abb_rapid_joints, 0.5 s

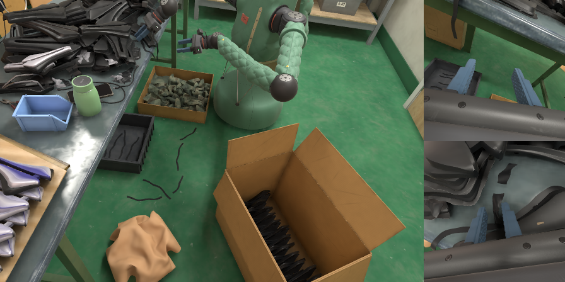R joints 126 32 -121 115 -119 73 -77, 821 -109 764, 74 -19 -64, -25 -97 0, 25. L joints 87 42 -96 141 9 -58 92, 612 -53 682, 72 -64 -28, -63 -77 14, 60. Torso joints 254. Camera 1424 1138 1506, -47 -49 -73, -78 61 9
T_ROB_R: MoveAbsJ [125.8,32.1,-121.3,115.1,-119.3,73.0,-76.7], vmax, fine, tool0;
T_ROB_R: g_MoveTo 24.7;
T_ROB_L: MoveAbsJ [87.0,42.0,-95.9,140.5,9.1,-57.9,91.6], vmax, fine, tool0;
T_ROB_L: g_MoveTo 60.1;
Set_torso [254.3];

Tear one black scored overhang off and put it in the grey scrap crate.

T_ROB_R: MoveAbsJ [129.7,38.0,-118.9,118.9,-107.7,74.2,-83.6], vmax, fine, tool0;
T_ROB_R: g_MoveTo 52.0;
T_ROB_L: MoveAbsJ [87.0,42.0,-95.9,140.5,9.2,-57.9,91.6], vmax, fine, tool0;
